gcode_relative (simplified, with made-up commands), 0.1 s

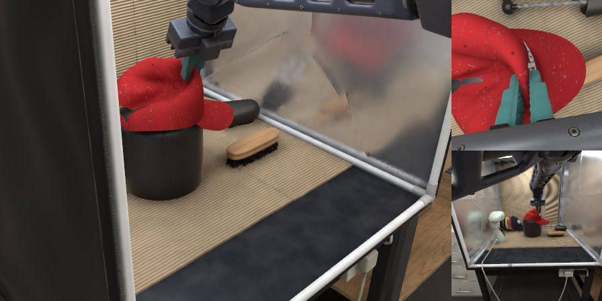R 1082 -470 219, 42 -10 -90, -22 -97 0, 8. Camera 330 179 646, 61 -60 -51, -70 -72 2

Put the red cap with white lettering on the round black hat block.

G91 G1 X1.3 Y6.7 Z-6.4 A0.0 B0.0 C0.0 S4.9
